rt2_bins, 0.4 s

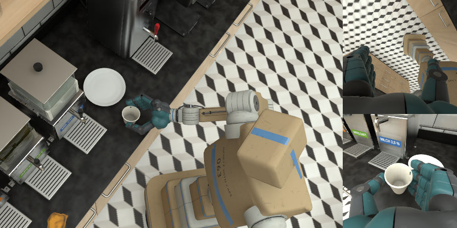R 357 -389 112, 86 -28 -42, -31 -95 1, 64, tips 0 -50 180, 43 40 183, 14 40 183, -14 40 183, -43 40 183. L 281 340 523, 0 0 -100, 0 -100 0, 156, tips 0 97 180, 43 -93 183, 14 -93 183, -14 -93 183, -43 -93 183. Camera 557 194 1769, -21 -32 -93, -97 18 16

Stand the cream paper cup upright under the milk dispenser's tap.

0 141 133 128 129 128 127 176 128 132 127 128 128 128 128 127 129 128 128 128 128 128 128 127 128 128 128 128 128 0 128 128 128 128 128 128 128 128 128 128 128 128 128 128 128
